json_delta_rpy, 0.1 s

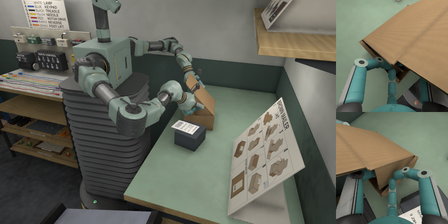R 505 -22 119, 45 63 -63, 31 -77 -55, 10, tips 0 -17 134, 10 6 130, -8 6 130. L 490 153 105, 44 -51 -74, -31 -86 41, 13, tips 0 16 133, 5 -7 130, -16 -9 130. Base. Camera 571 -1003 645, -19 85 -49, 98 22 1

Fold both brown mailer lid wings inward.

{"right": {"position": {"x": -1.4, "y": -0.6, "z": 0.8}, "grip": 0.21, "middle": {"middle_x": -2.3, "middle_y": 0.3, "middle_z": 0.2}}, "left": {"position": {"x": -0.6, "y": 0.9, "z": 0.1}, "grip": 0.22, "index": {"index_x": 2.8, "index_y": -0.6, "index_z": 0.1}}}
